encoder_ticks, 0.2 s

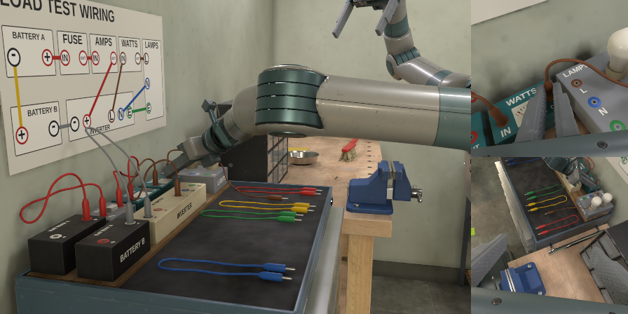R joints 117 66 -46 108 -49 105 -171, 391 -315 428, 33 55 -76, 86 -51 0, 128. L joints 99 26 -107 94 -142 43 77, 835 19 76, 79 -34 -51, -40 -92 0, 11. Torso joints 678. Base. Camera 362 1097 344, 26 -94 -20, -96 -27 -1
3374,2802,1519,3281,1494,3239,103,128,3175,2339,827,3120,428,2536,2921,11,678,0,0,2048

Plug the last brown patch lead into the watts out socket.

3374,2802,1519,3282,1494,3238,103,128,3172,2341,831,3123,415,2538,2927,26,678,0,0,2048
